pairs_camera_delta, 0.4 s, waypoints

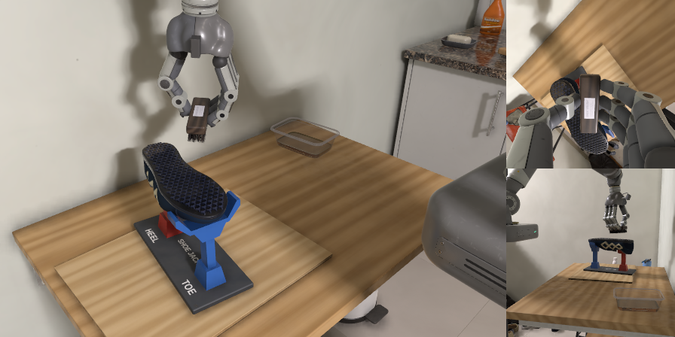R -98 -115 835, -6 81 59, 100 7 2, 28, tips 0 -28 176, 30 22 178, 0 23 177, -30 24 177. Base. Camera 588, -1 -87 -49

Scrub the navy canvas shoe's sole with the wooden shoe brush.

position x=-47 y=+33 z=-67 rotation rx=-5.9 ry=+10.0 rz=+2.0 grip=-15 thumb thumb_x=+0 thumb_y=+23 thumb_z=-8 index index_x=+0 index_y=-14 index_z=-5 middle middle_x=+0 middle_y=-15 middle_z=-6 ring ring_x=+0 ring_y=-10 ring_z=-3 | base forward=+0 left=+0 turn_left=+0.0
